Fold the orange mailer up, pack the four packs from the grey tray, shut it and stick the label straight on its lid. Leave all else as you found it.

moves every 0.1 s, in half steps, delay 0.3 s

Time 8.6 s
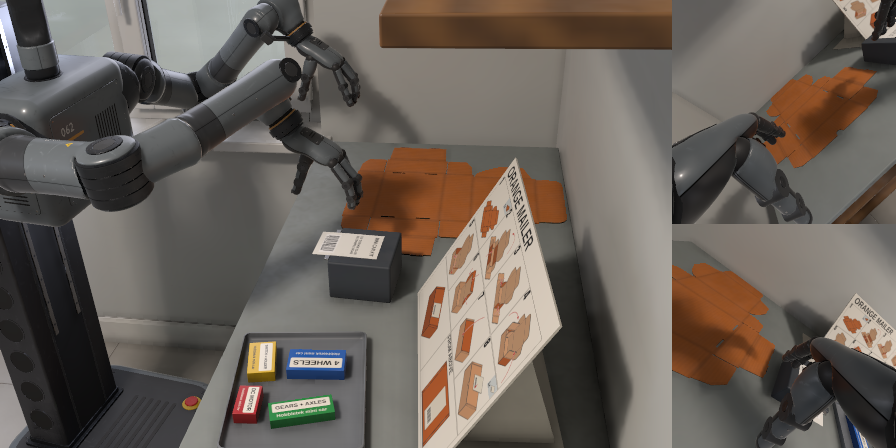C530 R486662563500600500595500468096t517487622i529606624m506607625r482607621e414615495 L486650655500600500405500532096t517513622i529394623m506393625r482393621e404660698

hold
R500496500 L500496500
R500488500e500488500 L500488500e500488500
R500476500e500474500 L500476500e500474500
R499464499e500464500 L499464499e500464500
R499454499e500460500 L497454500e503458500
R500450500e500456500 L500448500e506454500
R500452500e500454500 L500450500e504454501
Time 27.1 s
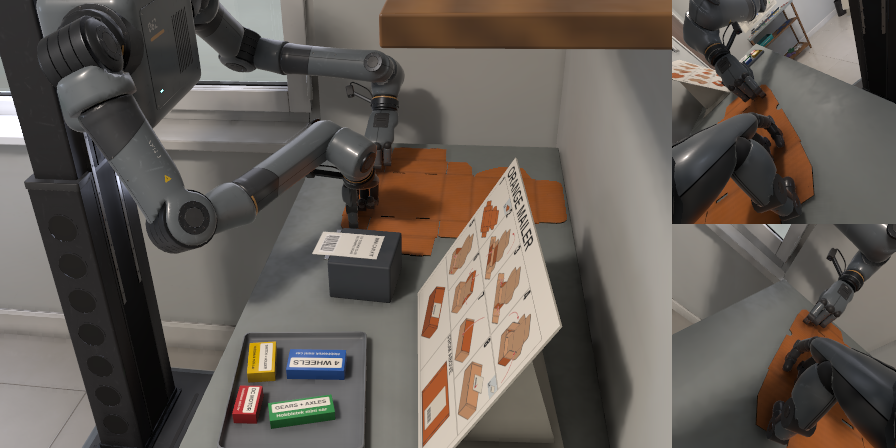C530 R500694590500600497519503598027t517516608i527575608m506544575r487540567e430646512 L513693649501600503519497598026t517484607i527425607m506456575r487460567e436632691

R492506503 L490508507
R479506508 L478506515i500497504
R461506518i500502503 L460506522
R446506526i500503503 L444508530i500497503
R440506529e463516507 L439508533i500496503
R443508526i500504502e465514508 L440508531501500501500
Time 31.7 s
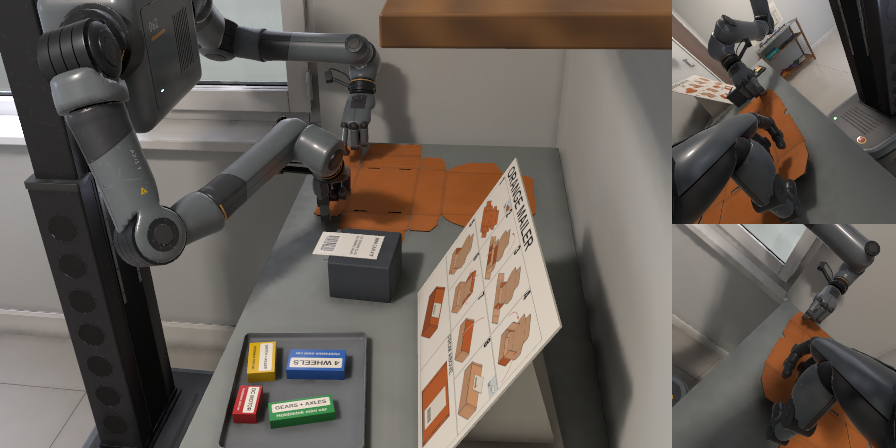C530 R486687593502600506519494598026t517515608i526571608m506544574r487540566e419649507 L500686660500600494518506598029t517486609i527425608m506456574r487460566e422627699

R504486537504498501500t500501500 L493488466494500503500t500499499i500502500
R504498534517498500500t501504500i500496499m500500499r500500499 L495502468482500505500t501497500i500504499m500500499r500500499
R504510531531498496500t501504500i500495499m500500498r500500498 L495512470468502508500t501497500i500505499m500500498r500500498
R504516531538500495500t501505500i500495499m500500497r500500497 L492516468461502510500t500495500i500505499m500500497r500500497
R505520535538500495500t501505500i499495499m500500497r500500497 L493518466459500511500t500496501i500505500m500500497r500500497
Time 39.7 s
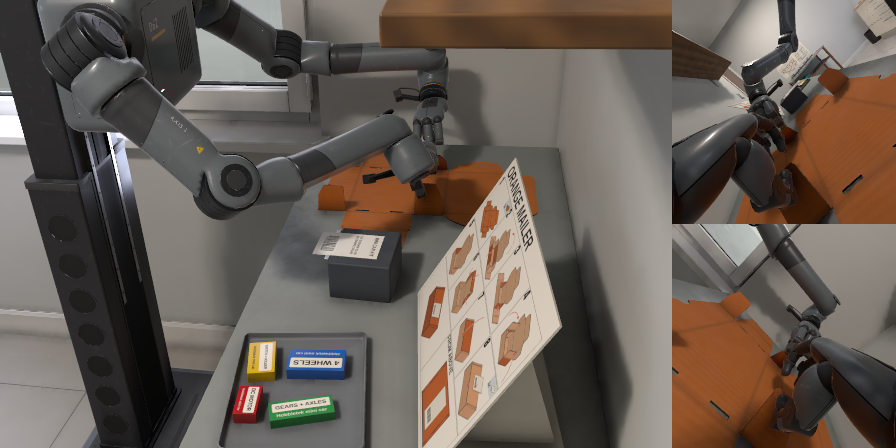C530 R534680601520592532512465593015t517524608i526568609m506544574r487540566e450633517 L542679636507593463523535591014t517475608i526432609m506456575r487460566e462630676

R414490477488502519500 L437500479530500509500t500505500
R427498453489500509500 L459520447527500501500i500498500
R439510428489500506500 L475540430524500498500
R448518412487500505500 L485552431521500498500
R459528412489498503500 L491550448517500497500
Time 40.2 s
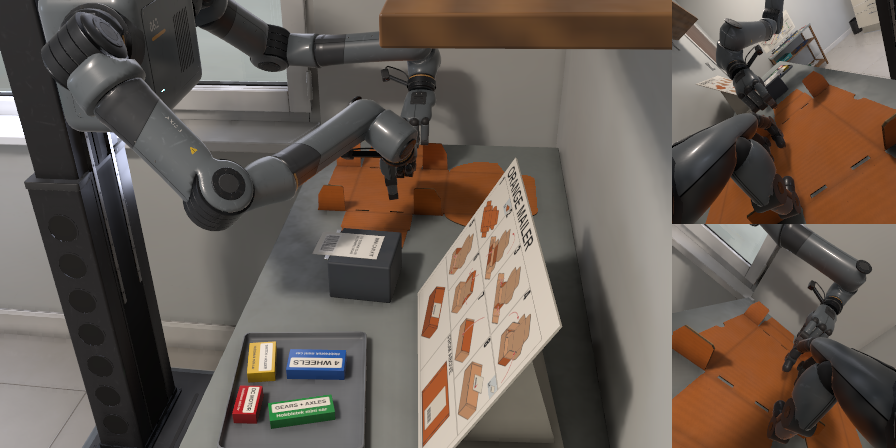C530 R516678593504598517518483597027t517517608i527576609m506544575r487540566e445634505 L530680636499600491518509598025t517483608i527425609m506456575r487460566e454631683

R472536422492498503500 L496542466511500497500
R487540435494500503500 L498532484506500497500
R497540453496500502500 L500522497
R501538476 L500520503
R501534493 L500522503
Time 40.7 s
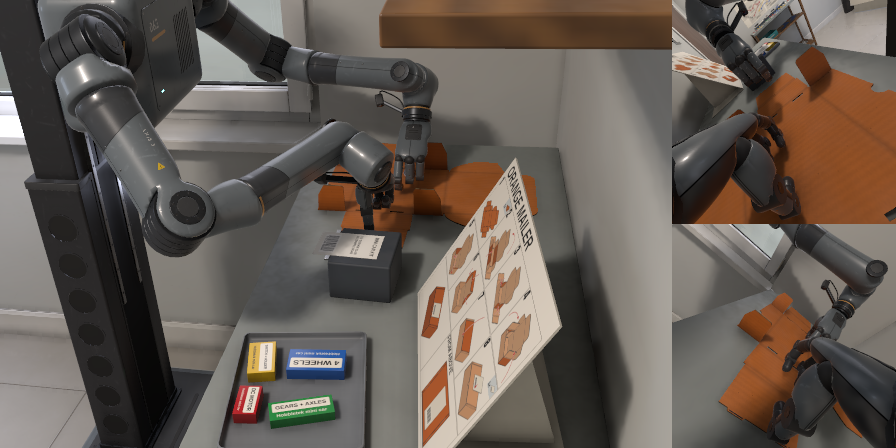C530 R507686571502600508519492598027t517517608i527576609m506544575r487540566e433634491 L528692624501600505518495598026t517483608i527424609m506456575r487460566e455635677

R503530500 Li500499502
R504528501 L500520506i500498503
R504518501 Lt500501500
L502520504i500498504
Li500497504
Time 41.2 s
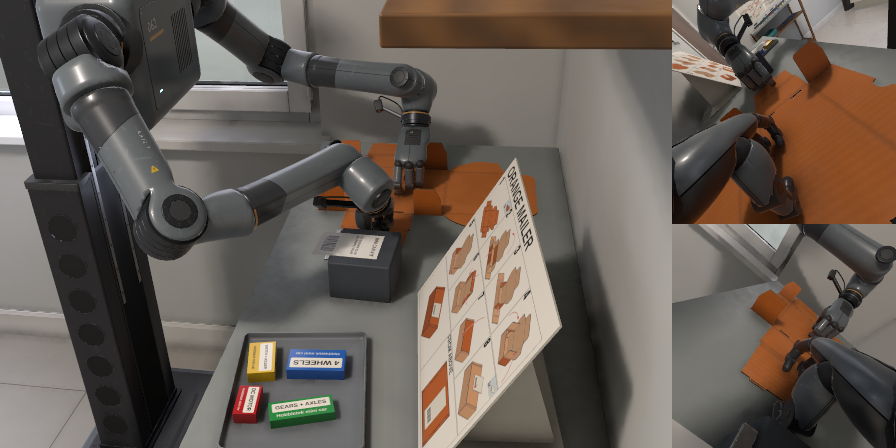C530 R507694568502600507519493598027t517517607i527576609m506544575r487540566e432635492 L528693624502600504518496598025t517483607i527425607m506456575r487460566e455635677

L500518506
Li500496505
Li500495505
Lt501500500
R507508510i500501501 Li500494505
R512504517 L502520504
R512504519 Li501493505
R509504517 Li501493506
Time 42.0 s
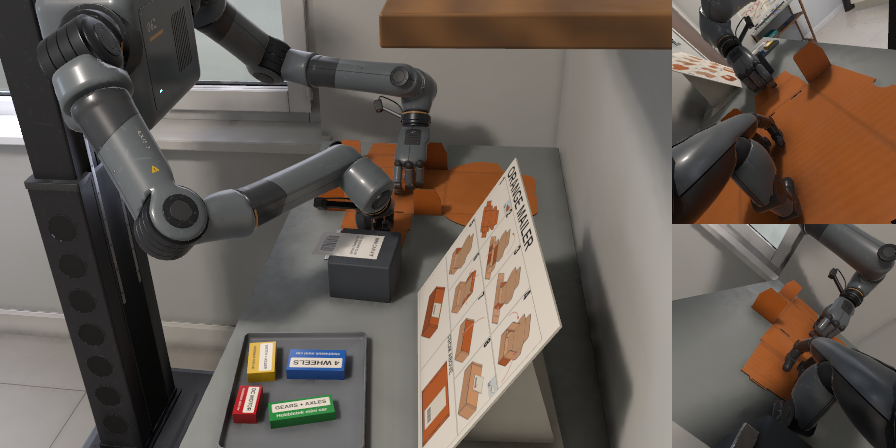C530 R507694568502600507519493598027t517517607i527576609m506544575r487540566e433635492 L528693623502600503518497598026t517484607i527426607m506456575r487460566e455635677

R506504514 Li501492506
hold
R505500513i500501500 L502522507i501491506
R503494511t498503500 Li501490506
R503490511i500500499 Li501489506
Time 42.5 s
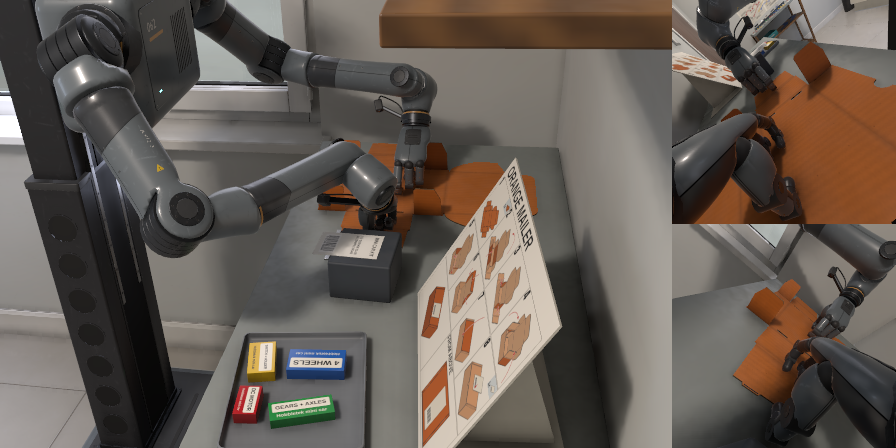C530 R508694570502600506519493598029t518515608i527576609m506544575r487540566e434635494 L528693623501600503519496598026t518484607i526427608m506456575r487460566e455635676

R505484513t499504499 L500522506
R506478514t499505498i500499500
R508472518t499506497 Li501489505
R508468524t499507497 Lt499500500i501488505
R509468528
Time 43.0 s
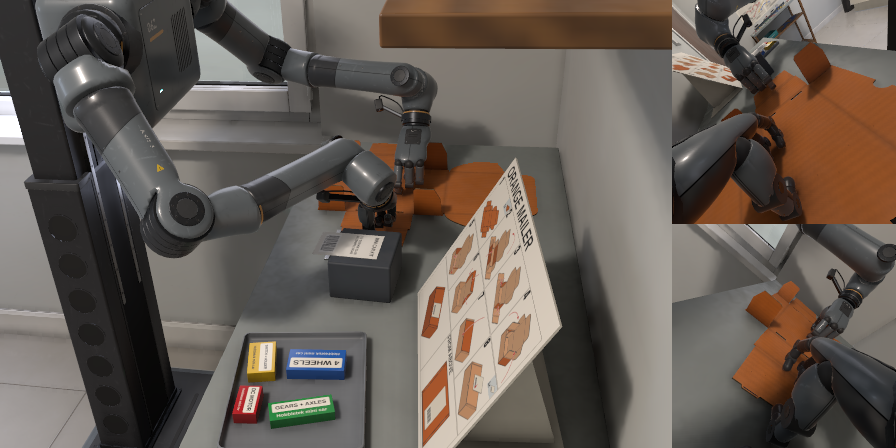C530 R508691571502600507519493598031t517513610i527576609m506544575r487540566e434635493 L528693624501600503519497598026t518484607i527426609m506456575r487460566e455635677

R511474527t501502499 Li501488505
R509476525t501498501 L499524501
R508480527t501497501
R508484521t500499501
R501484490507500498500t501503500i500497499
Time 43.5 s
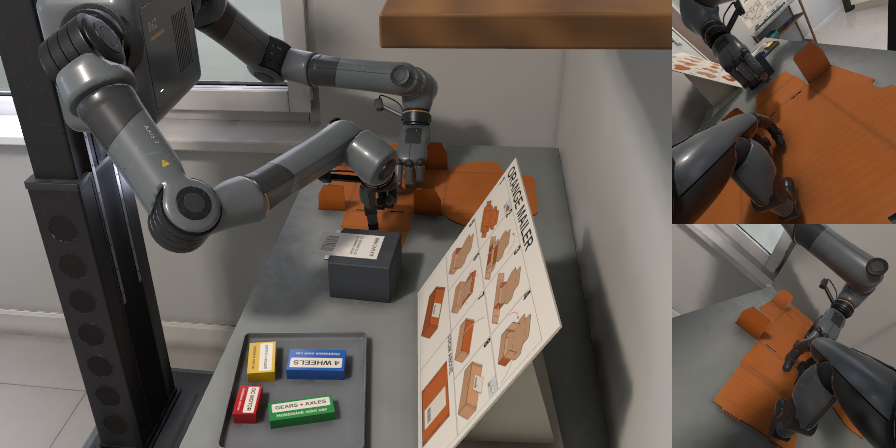C530 R509683577502600507518493598024t517519607i527576609m506544575r487540566e438633495 L529693624501600503518497598027t517484607i527423609m506456575r487460566e455635677

R495488456513500498500t500502500i500498500
R493520438511500500500t500503499i500496499
R494550439t500510498i499491497m500500497r500500498
R498564465t500503500i500496500m500500501r500500501
R503558491t501504499i500496499m500500499r500500499
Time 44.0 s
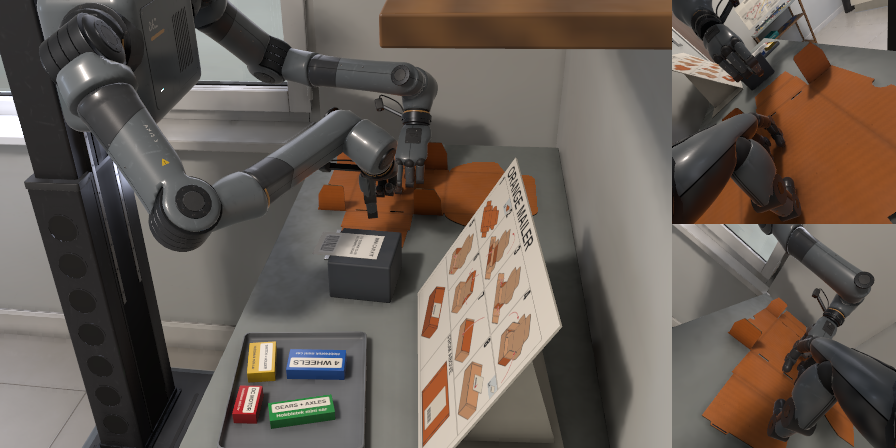C530 R509679574503599512518487597023t517519608i526574609m506544575r487540566e434633491 L529693624501600503518497598027t517484607i527423609m506456575r487460566e455635677

R508538521t500496501i500500502m500500502r500500501
R509518537t500500501i500500501
R509506528t500506499i499492498m500500499r500500499
Rt500501500i500499500m500500501r500500501
R504502501t500504499i500496499m500500499r500501500 Li501489505
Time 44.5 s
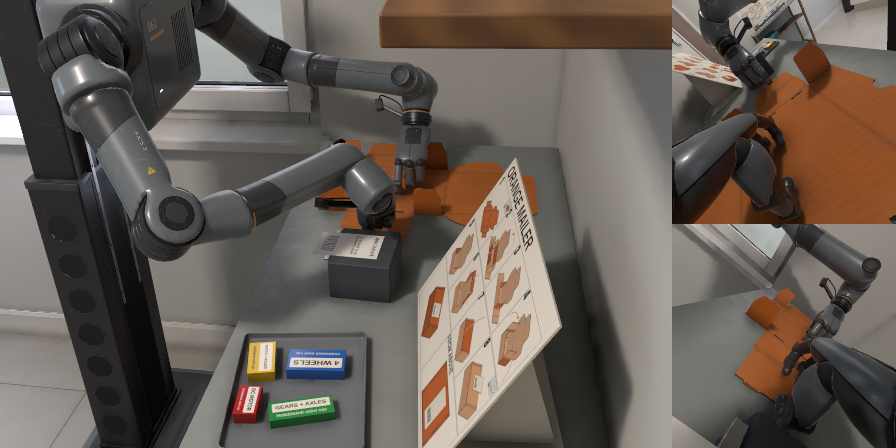C530 R508692571503599514518486597016t518524607i526568608m506544574r487540566e432636493 L529693624501600503519497598027t517484607i527424609m506456575r487460566e455635677

Rt499498501i500504502m500500501r500500501
hold
Rt500498501
R506504500
R508504500 Li501488505
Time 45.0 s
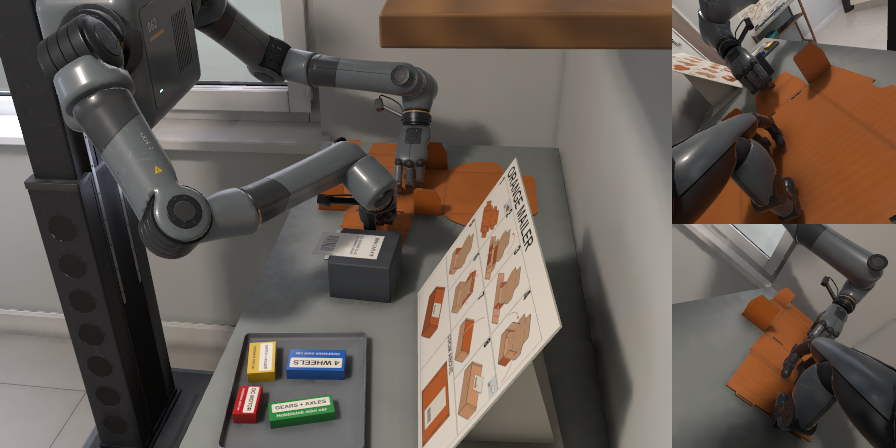C530 R508692573503599514518486597011t517527607i526565608m506544574r487540567e433636494 L529693624501600503519497598027t517484607i527424609m506456575r487460566e455635677

hold
hold
R503504500
hold
R504500498499500501500t500496500i500504500
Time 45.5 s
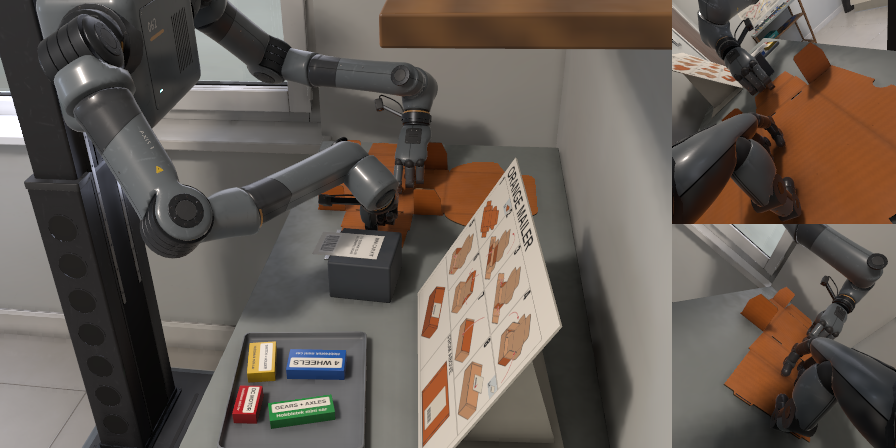C530 R509692573503599514518486597014t517525608i526567609m506544575r487540567e433636494 L529693624501600503519497598027t517484607i527424609m506456575r487460566e455635677

R503492497496500502500t500491500i501509500
R501486490493500502500
R498488479490500502500
R499498475492500503500
R501514484
R504528496
R504532501
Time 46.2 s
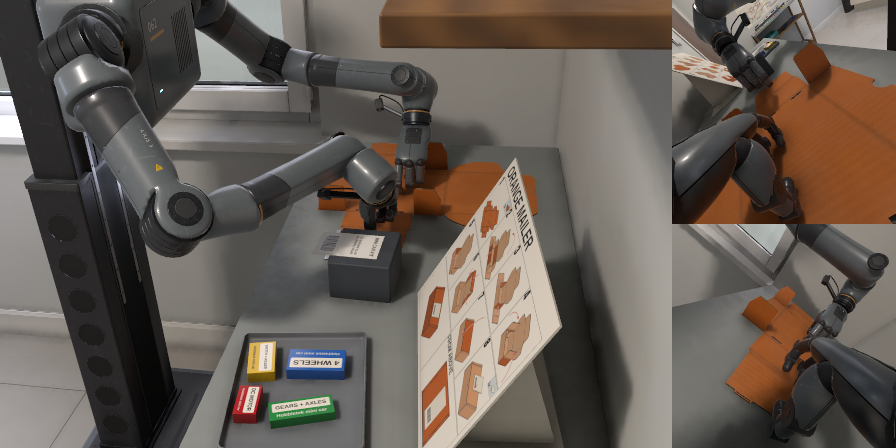C530 R508690570502600508519492598027t517517608i527576609m506544575r487540567e434634492 L529693624501600503519497598027t517484607i527424609m506456575r487460566e455635677

R504526501
R503516500
hold
hold
R503510506
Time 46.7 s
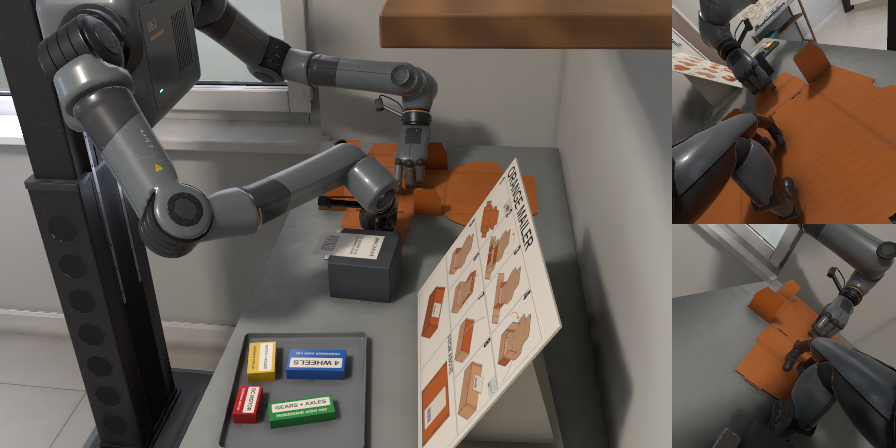C530 R508694569502600507519493598027t517517607i527576609m506544575r487540567e434635493 L529693624501600503518497598027t517484607i527424609m506456575r487460566e455635677

R505506513 L499524501
R506506520
R506506520
R505506518t499501500
R505506515t499503500
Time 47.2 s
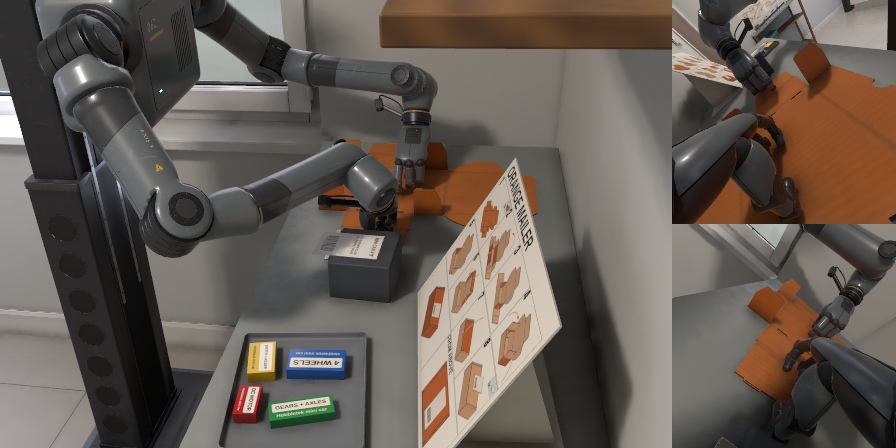C530 R509694570501600507519493598027t518516608i527576609m506544575r487540567e434635494 L529693624501600503519497598027t517484607i527424609m506456575r487460566e455635677

R505502515 Li501487505
R503498514t499505499
R503492514
R505486515t499507498 Li501486505
R506478517501498499500t499507497
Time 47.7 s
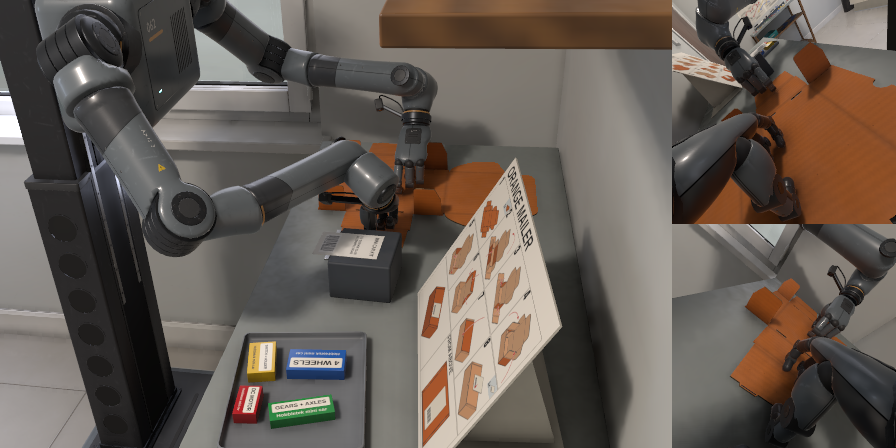C530 R509694571501600506519494598031t518513609i527576609m506544575r487540567e435635495 L528693624501600503519497598027t517484607i527424609m506456575r487460566e455635677

R508472521t499508496
R509468528t499509496
R508470529
R508474521t501499501 L497524500
R508476521t501496502
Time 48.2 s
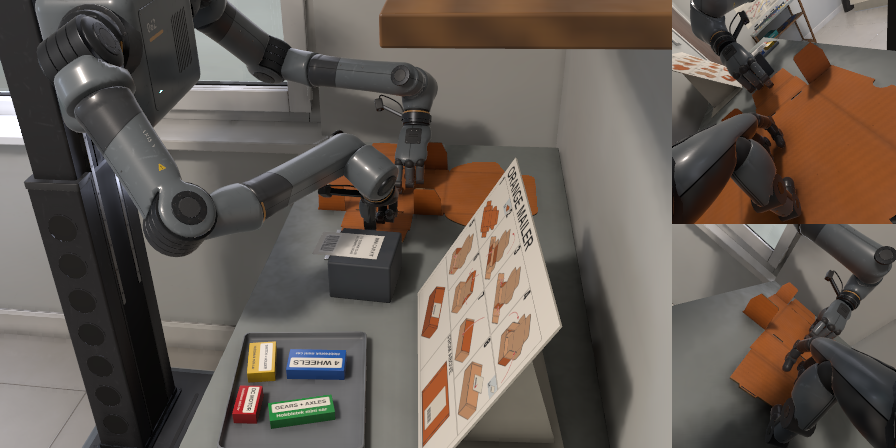C530 R509688573502600507518493598026t517517607i527576609m506544575r487540567e436634495 L529693624501600503518497598027t517484607i527424609m506456575r487460566e455635677

R508480524 Li501489505
R508484521501500501500t500500501i500498500 L499524499
R503484489508500500500t500503499i500497499m500500499r500500499
R496488452513500498500t500502500i500498500m500501500r500501500 Li501489505
R491520434510500498500t500503499i500497499m500500499r500500499
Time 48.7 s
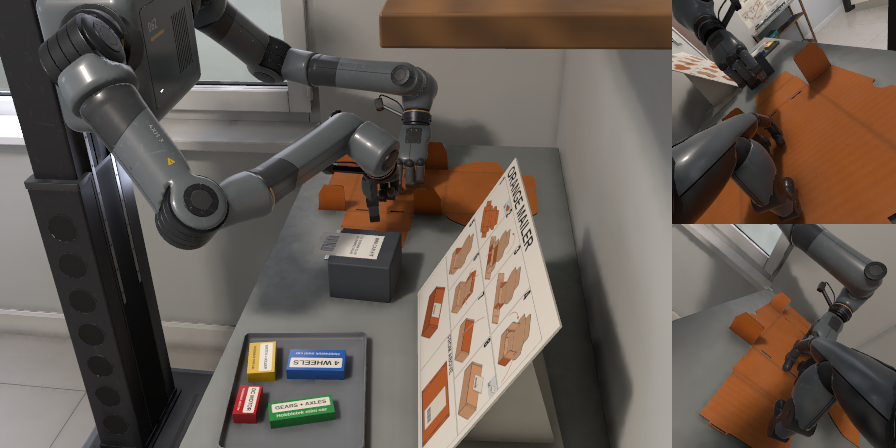C530 R510681580502600507518493598026t517517608i527576609m506544575r487540567e440633497 L529693624501600503518497598027t517484607i527423609m506456575r487460566e455635677

R491552439t500509498i499491497m500500497r500500498
R498564465t500503500i500496500m500499500r500500501 L497524500
R504558493t501504499i500496499m500500499r500500499
R508538521t500497501i500500502m500500502r500500501
R509518537t500500501i500501501
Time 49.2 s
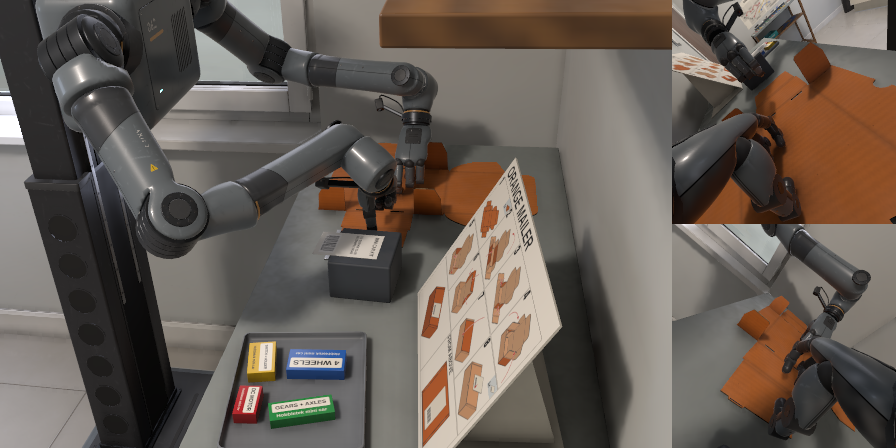C530 R508686568503599514518486597016t517524606i526569607m506544573r487540565e431635490 L529693624501600503519497598027t517484607i527424609m506456575r487460566e455635677

R509506528t500506499i499492498m500500499r500500499
R506502511t500500501i500500501m500500501r500500501 L499524501
Rt500504499i499495499m500500499r500499500
Rt499498501i500504502m500500501r500500501
Rm500500501
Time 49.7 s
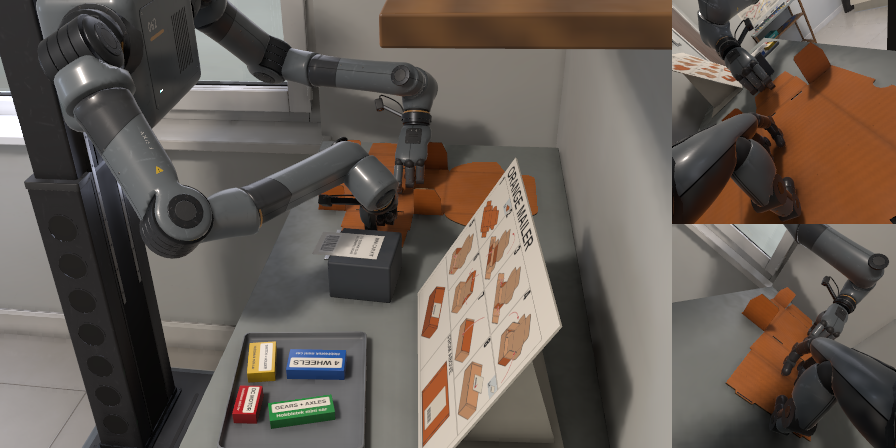C530 R509692573503599513518486597011t518527607i526565607m506544574r487540566e433636495 L529693624501600503519497598027t517484607i527424609m506456575r487460566e455635677

Rt500498501
R504498498499500501500t500494500i500506500
R503490494496500502500t500491500i501509500 L499524499
R501486487493500502500t500492500
R499488477492500503500
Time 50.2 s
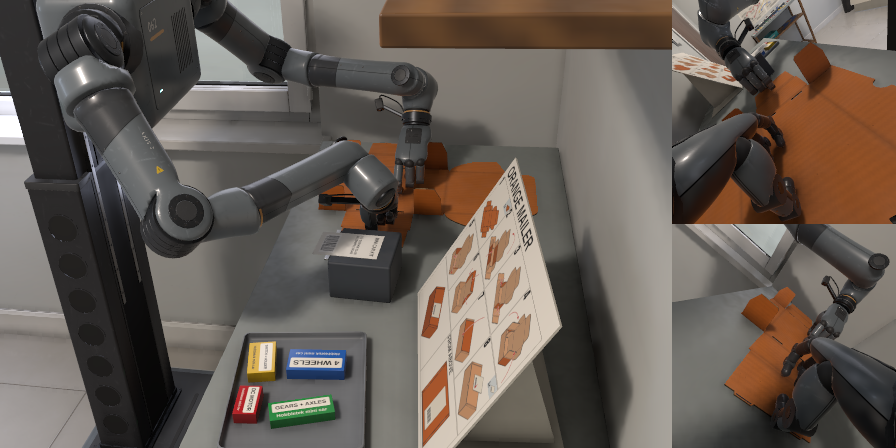C530 R509692573503599513518486597014t517525608i526568609m506544575r487540566e434636495 L529693624501600503519497598027t517484607i527424609m506456575r487460566e455635677

R499502477492500503500
R501520487
R504530496
R503532500
R503524500
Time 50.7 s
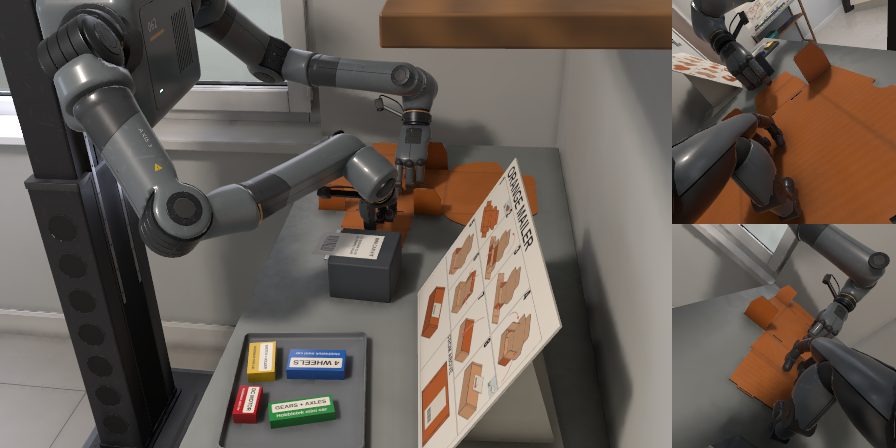C530 R508690569502600507518493598027t517517608i527576609m506544575r487540566e434635493 L529693624501600503519497598027t517484607i527424609m506456575r487460566e455635677

R503514500
hold
hold
R504510507
R506506514i500500501
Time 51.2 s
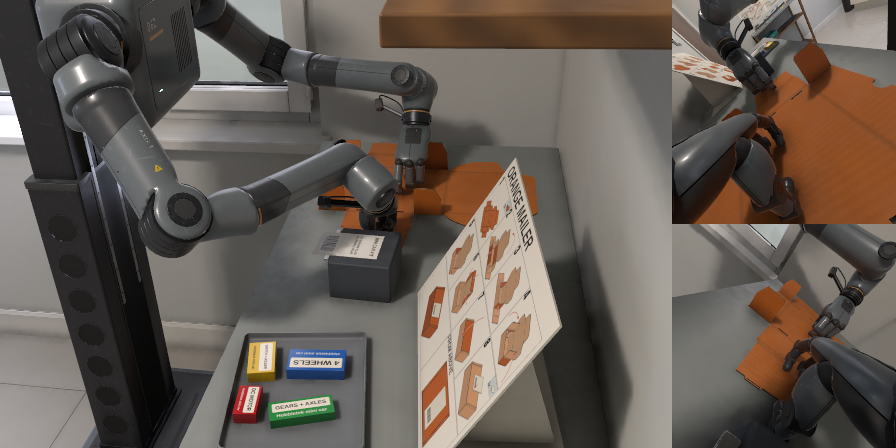C530 R508694569502600507518493598027t517517607i527576608m506544575r487540566e434635494 L529693624502600503518497598027t517484607i527424609m506456575r487460566e455635677

R506506520
R506506522
R506506522 L499524501
R506506520
R505504518 L500524503
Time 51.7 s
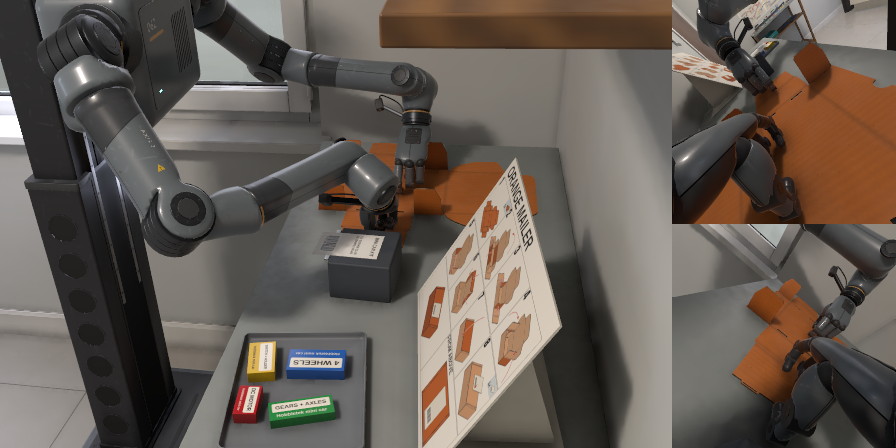C530 R509694571502600506519494598029t518514608i527576609m506544575r487540566e435636495 L529693624501600503519496598026t517484607i527425609m506456575r487460566e455635676

R505498518t499505499
R505492518 L499524504i501486505
R505486518t499507498
R506476520t499508497
R506470522t499509496 L499524501
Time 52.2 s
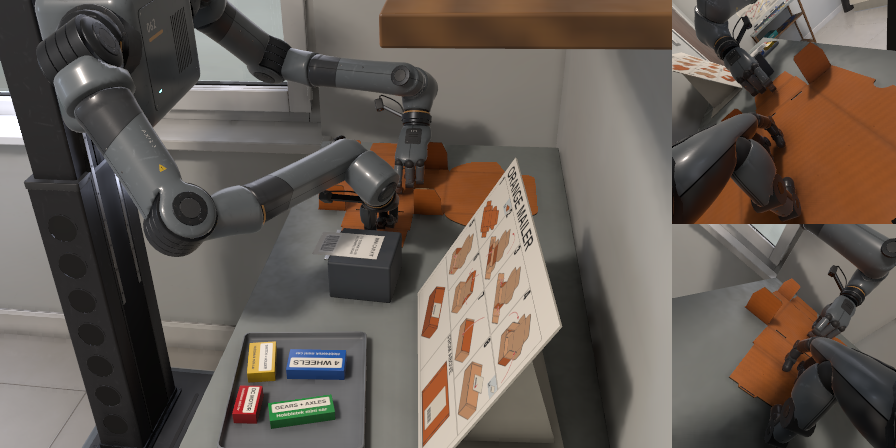C530 R509693571501600506519494598031t518512610i527576609m506544575r487540566e435636495 L529693624501600503519496598026t517484607i527425609m506456575r487460566e455635677

R508468527t499510496 L497524500i501486505
R508470529t499507497
R508474521t500499500 L497524500i501489505
R506476522t500496501
R509480525 Li501491505
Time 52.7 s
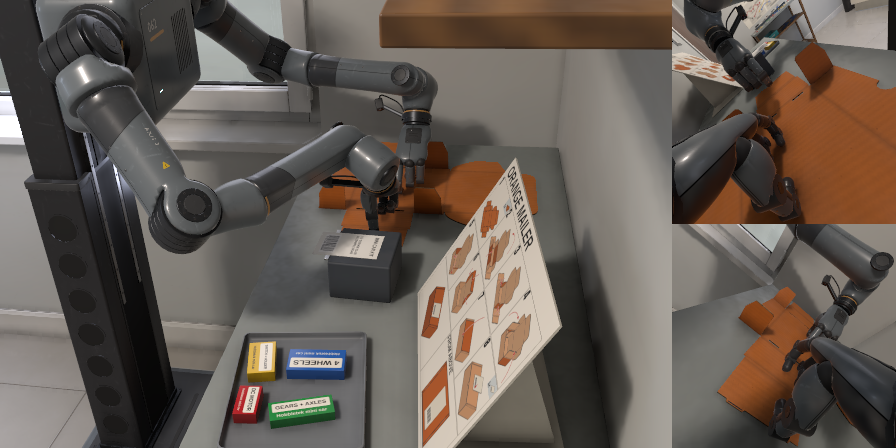C530 R510686576501600507518493598023t517521606i527576609m506544575r487540566e437634496 L529693624501600503518497598028t517484607i527421609m506456575r487460566e455635677

R506484520t501499501i500499500 L497524500i501491505
R501484484507500498500t501503500i500497499m500500499
R494488451514500497500t501502500m500501500 Li501491505
R492520432511500500500t500503500i500496499m500500499
R493552438t500509498i499491497m500500497r500500497
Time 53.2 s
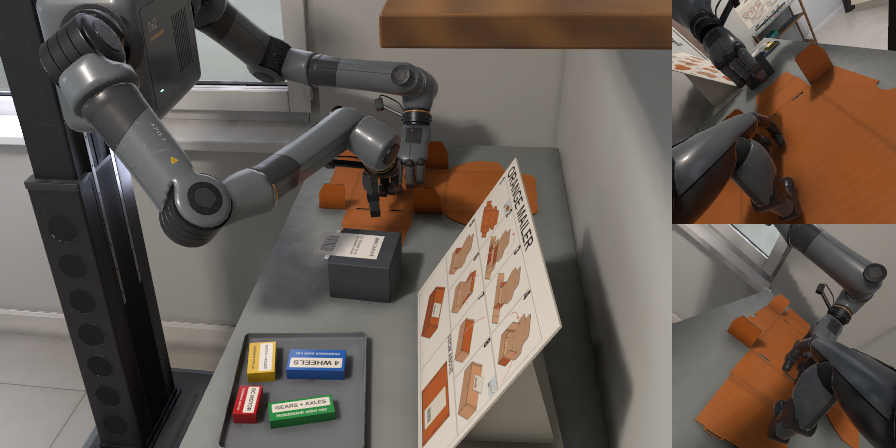C530 R510680580502600509518491598025t517518607i527575609m506544575r487540566e439634496 L529693624501600503518497598028t517484607i527422609m506456575r487460566e455635677

R498564465t500503500i500497500m500499500r500500501 Li501491505
R501558493500500500500t500504499i500496499m500500499r500500499
R508538521t500497501i500500502m500500502r500500502
R511518538t500499501i500499501
R509508528t500508498i499491497m500500499r500500499 L499524504
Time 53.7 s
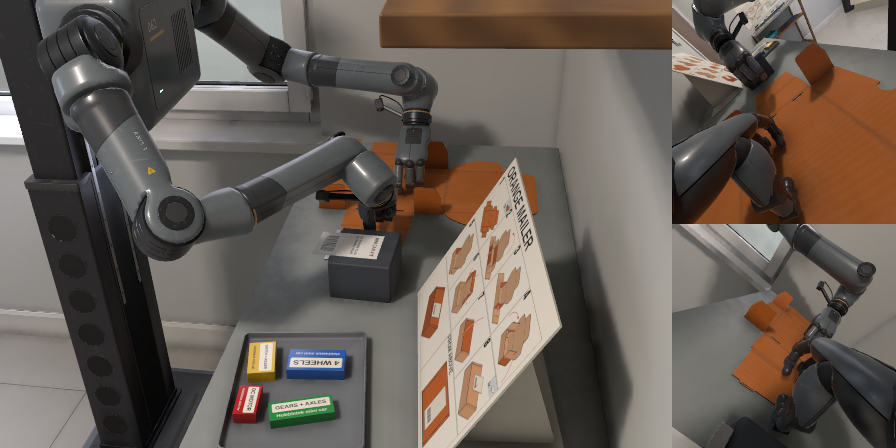C530 R508690568503599514518486597015t518524607i526568608m506543574r487540566e431636492 L529693624501600503519497598027t517484607i527424609m506456575r487460566e455635677

R506502511t500501500i500500501m500500501r500500501
Rt500504499i500497499m500500499r500500499
R503502500t500497501i501505502m500500501r500500501
Rt500498501
Rm500500501
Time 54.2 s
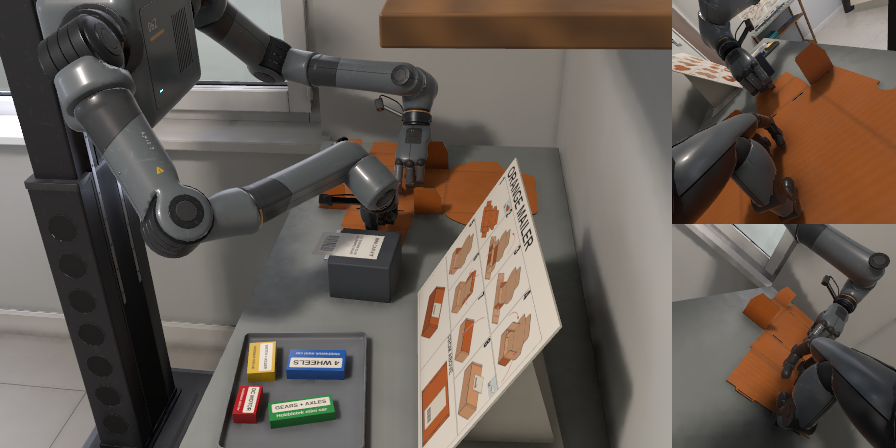C530 R509692573503599514518486597011t517527606i526565608m506544574r487540567e433637495 L529693624501600503519497598027t517484607i527423609m506456575r487460566e455635677

R503498500499500501500t500494501i501506501
R503490497496500502500t500491501i501509501
R503486491493500502500t500492500i501508500 Li501491504
R500488483490500502500 L499524501
R499502480492500503500
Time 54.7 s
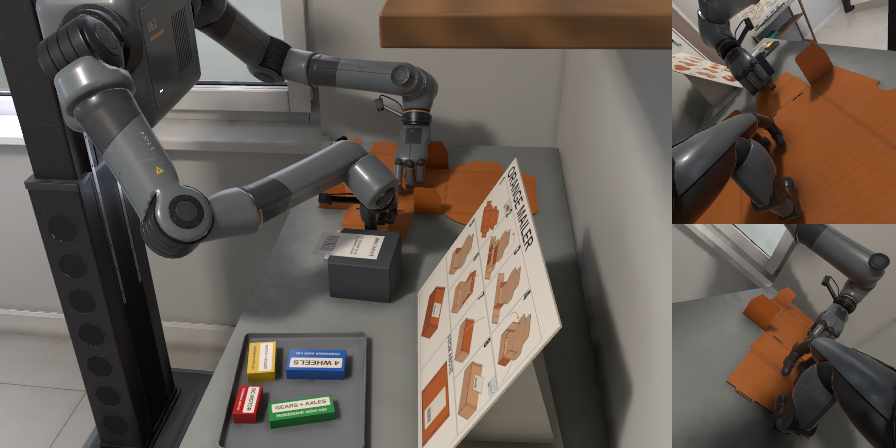C530 R509691573503599512518487598020t517521608i526572609m506544575r487540567e434636495 L529693624501600503518497598027t517484607i527423609m506456575r487460566e455635677

R501518490
R501530499499500501500
R501532501
R503524500
R504514498 Li500492505
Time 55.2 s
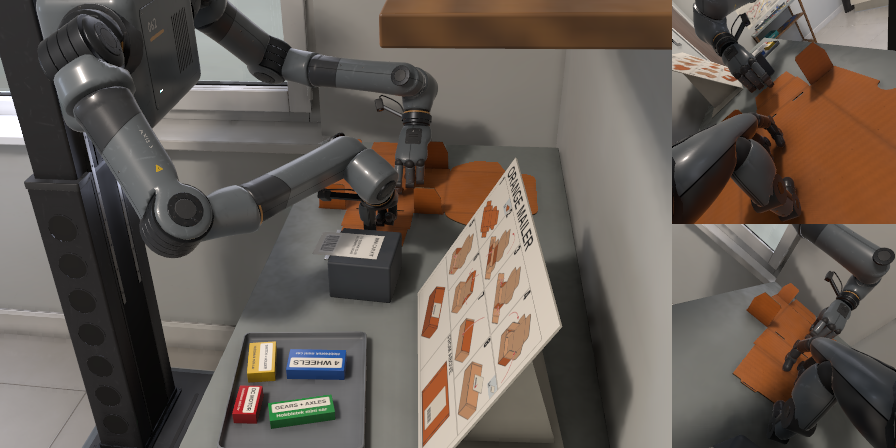C530 R508693570501600507518493598027t517517607i527576609m506544575r487540567e434636494 L529693624501600503518497598027t517484607i527423609m506456575r487460566e455635677

hold
Ri500500501
hold
R504512501
R506508508t499499501
R507506515500502500500
R508506518 L499524504
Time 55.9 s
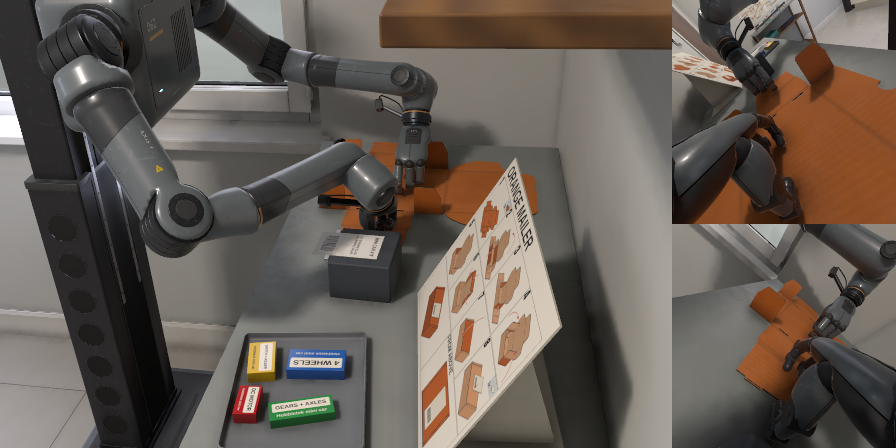C530 R508694570502600507518493598027t518517607i527576608m506544575r487540567e434636494 L529693624502600503518497598027t517484607i527424609m506456575r487460566e455635676

R506506517i500501501 Li501491505
Rt499502500i500501501
R505506513 Li501490505
R505500513 L499524507
R505494513t499504499i500501500 Li501489505
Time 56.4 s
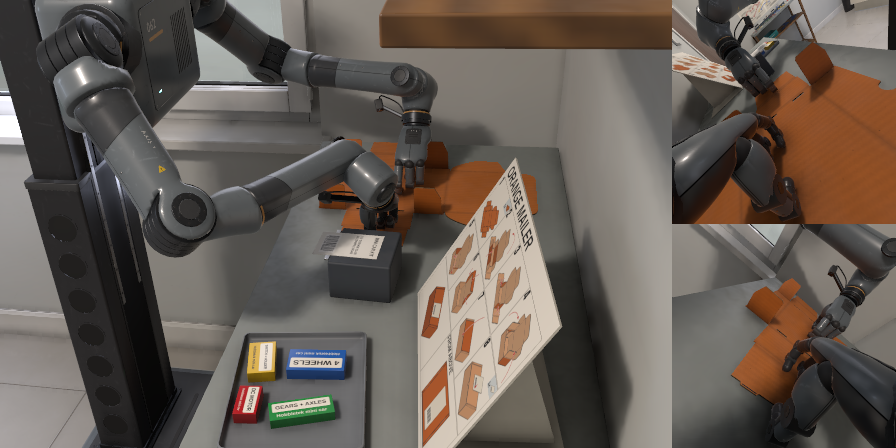C530 R509694572502600506520494598029t518514608i527576609m506544575r487540567e435636496 L529693623502600503519497598026t517484607i527425609m506456575r487460566e455635676

R506488514
R506482514t499506498i500500499
R506474517t499506497
R506476520t499507497
R506488517t499508496
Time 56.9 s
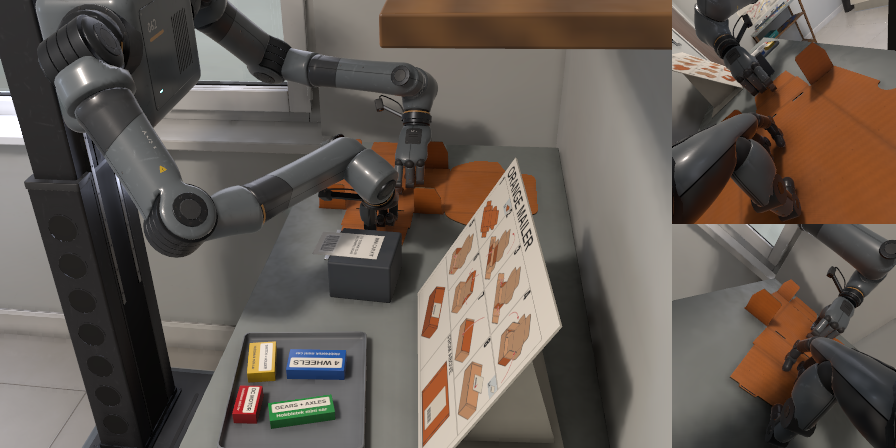C530 R509692572502600506520494598031t517513609i527577609m506544575r487540567e435636495 L529693624501600503518497598027t517484607i527424609m506456575r487460566e455635677

L497524503
Rt499508496 Li501489505
R506502505t500501499
Rt501497501 L497524500
R503502497t501496502
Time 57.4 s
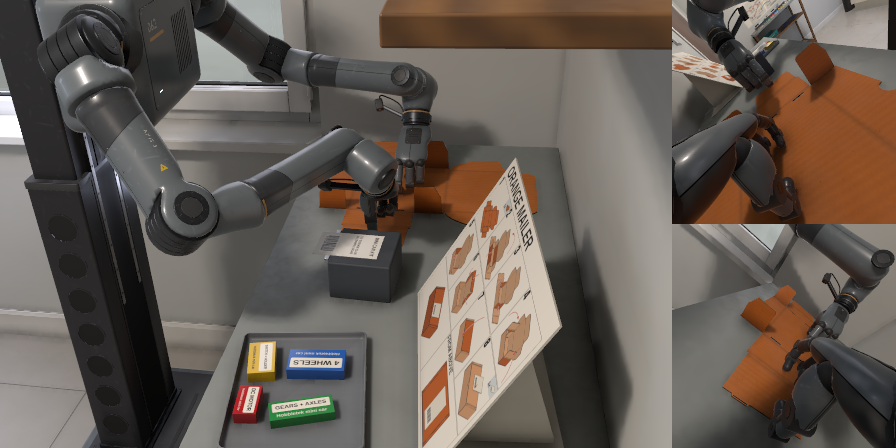C530 R509689575502600507519493598023t516520606i527576609m506544575r487540567e436635496 L529693624501600503518497598027t517484607i527424609m506456575r487460566e455635677

R503500494t501497502
R503500494t500498501
hold
hold
hold
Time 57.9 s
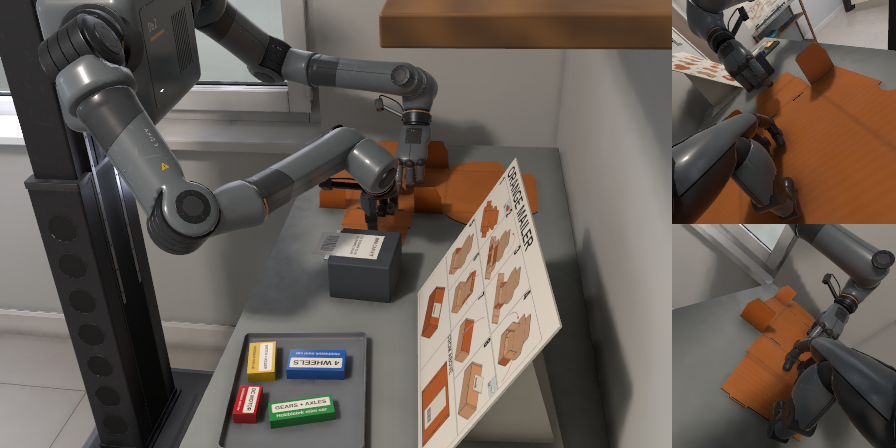C530 R509688574502600507519493598027t517517608i527576609m506544575r487540567e436635495 L529693624501600503518497598027t517484607i527424609m506456575r487460566e455635677

R500504486508500500500
R498508473516500498500
R499518477513500498500 Li501489505
R503526491
R503532500 Li501488505
R504530501
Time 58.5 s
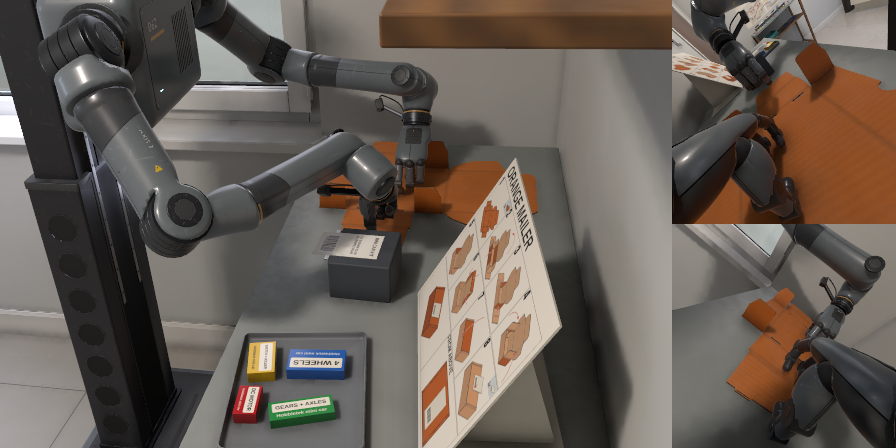C530 R508689571503599513519486597027t517516608i527576609m506544575r487540567e432636493 L529693624501600503518497598027t517484607i527425609m506456575r487460566e455635677

R503518500 Li501487505
hold
R501512501 L499524501
hold
R503512503
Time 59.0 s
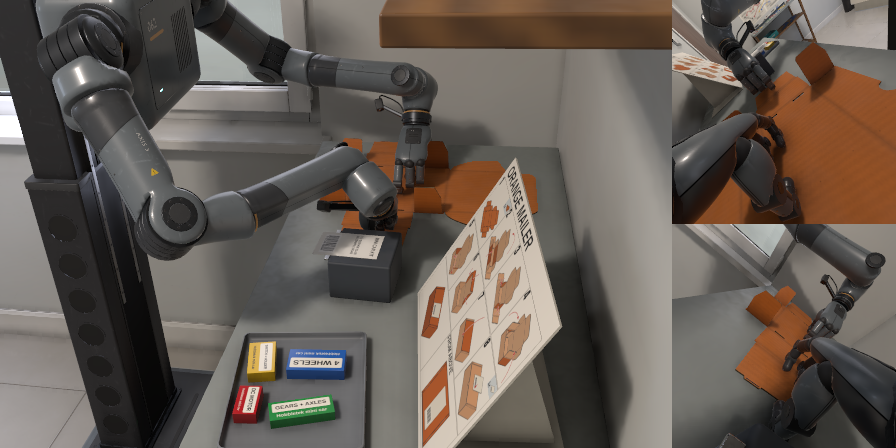C530 R509694570503599514519485597027t517517607i527576609m506544575r487540567e431637494 L529693624502600503518497598027t517484607i527425609m506456575r487460566e455635676

R504510507t500499501 Li501487505
R505508513
R506508514
R506508514
R505508515
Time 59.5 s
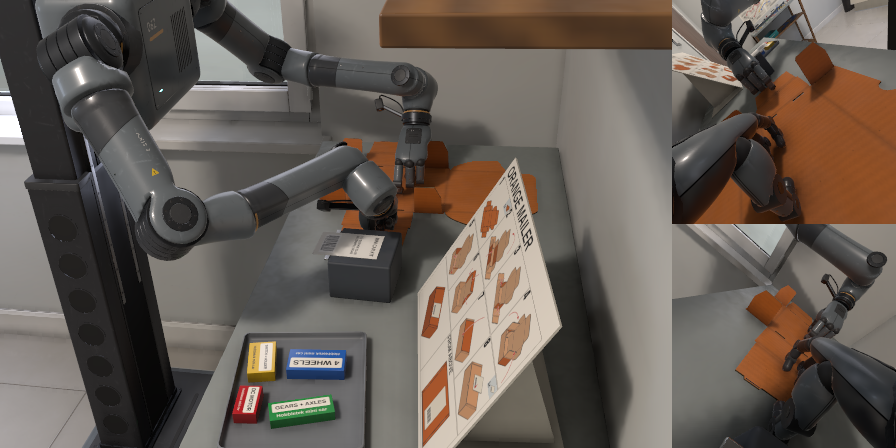C530 R509694571503599514519486597027t517516607i527576609m506544575r487540567e432637495 L529693624502600503518497598027t517484607i527424609m506456575r487460566e455635677

R505508515
Rt499503500 Li501486505
hold
Rt499504500 L499524501
Rt499505499
